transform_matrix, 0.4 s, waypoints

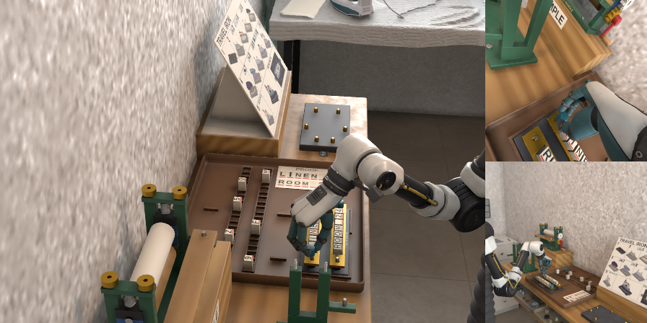R 481 -265 926, 0 0 -100, 100 -3 0, 11, tips 15 33 124, 24 58 125, 6 60 125, -10 42 56, -22 42 51. Base. Camera 1065 734 1874, -33 -77 -54, -92 40 -1
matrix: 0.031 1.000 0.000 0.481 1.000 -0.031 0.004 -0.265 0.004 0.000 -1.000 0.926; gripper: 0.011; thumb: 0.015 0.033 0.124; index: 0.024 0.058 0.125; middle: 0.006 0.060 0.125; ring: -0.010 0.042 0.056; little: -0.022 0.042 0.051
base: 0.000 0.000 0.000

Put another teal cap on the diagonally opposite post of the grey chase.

matrix: 0.034 0.999 0.001 0.478 0.999 -0.034 0.003 -0.262 0.004 0.001 -1.000 0.922; gripper: 0.000; thumb: 0.017 0.048 0.119; index: 0.023 0.051 0.123; middle: 0.006 0.052 0.121; ring: -0.011 0.043 0.056; little: -0.021 0.041 0.052
